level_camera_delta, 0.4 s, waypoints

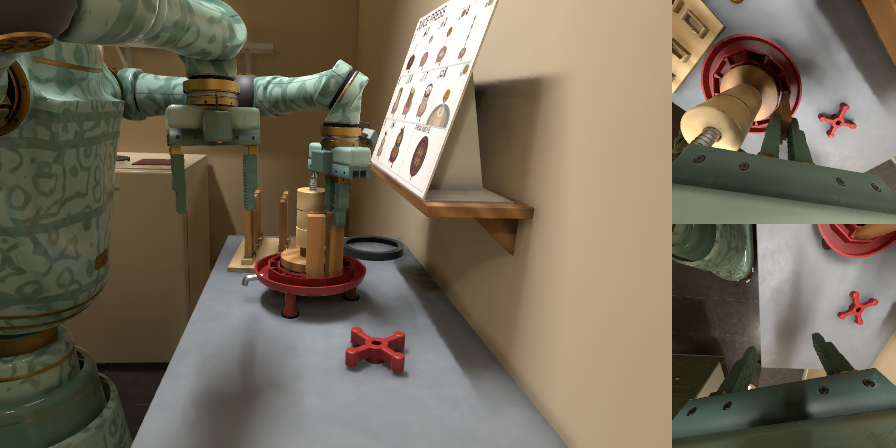R -151 132 612, 5 99 -11, 92 0 39, 76. L 7 187 794, -1 100 -1, 61 0 -79, 11. Base. Camera 362, 1 24 97, 100 -4 0

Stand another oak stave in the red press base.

R500500500 L500509500500500500489 B500500500
